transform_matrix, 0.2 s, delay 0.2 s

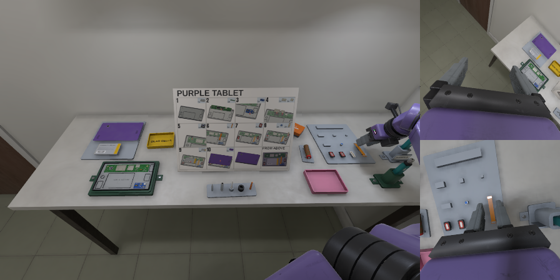R 327 -814 52, 37 -17 -91, -42 -91 -1, 27. L 460 410 353, 62 16 -77, 24 -97 0, 94. Base. Head -26 46. Camera 123 -36 601, 63 -30 -72, -43 -90 0
right matrix: 0.826 -0.421 0.375 0.327 -0.387 -0.907 -0.167 -0.814 0.410 -0.007 -0.912 0.052; gripper: 0.027
left matrix: 0.746 0.244 0.620 0.460 0.185 -0.970 0.158 0.410 0.640 -0.003 -0.768 0.353; gripper: 0.094
base: 0.000 0.000 0.000
head: -0.449 0.799

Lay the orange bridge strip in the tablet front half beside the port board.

right matrix: 0.827 -0.422 0.371 0.326 -0.384 -0.907 -0.174 -0.815 0.410 0.001 -0.912 0.045
left matrix: 0.746 0.244 0.620 0.460 0.186 -0.970 0.158 0.410 0.640 -0.003 -0.768 0.353
base: 0.000 0.000 0.001
